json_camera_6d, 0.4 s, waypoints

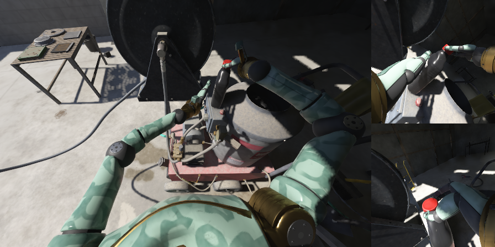R 176 -251 514, -56 -25 79, 76 -53 37, 32, tips 10 17 104, 16 61 105, 2 62 105. L 138 -117 514, 99 -6 12, 12 76 -63, 25, tips 47 -87 62, 22 -121 81, 4 -129 85. Head -14 54. Camera 1341, 0 -57 -82
{"right": {"position": [0.176, -0.251, 0.514], "rotation": [-0.324, -0.812, -0.486, 0.763, -0.528, 0.373], "gripper": 0.032, "thumb": [0.010, 0.017, 0.104], "index": [0.016, 0.061, 0.105], "middle": [0.002, 0.062, 0.105]}, "left": {"position": [0.138, -0.117, 0.514], "rotation": [0.053, -0.642, -0.765, 0.121, 0.764, -0.633], "gripper": 0.025, "thumb": [0.047, -0.087, 0.062], "index": [0.022, -0.121, 0.081], "middle": [0.004, -0.129, 0.085]}, "head": [-0.249, 0.950]}

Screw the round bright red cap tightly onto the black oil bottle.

{"right": {"position": [0.176, -0.244, 0.513], "rotation": [-0.328, -0.809, -0.488, 0.756, -0.534, 0.378], "gripper": 0.017, "thumb": [0.017, 0.053, 0.089], "index": [0.017, 0.036, 0.097], "middle": [0.003, 0.047, 0.100]}, "left": {"position": [0.138, -0.117, 0.513], "rotation": [0.053, -0.642, -0.765, 0.121, 0.764, -0.634], "gripper": 0.025, "thumb": [0.048, -0.087, 0.063], "index": [0.022, -0.122, 0.081], "middle": [0.004, -0.129, 0.085]}, "head": [-0.249, 0.950]}
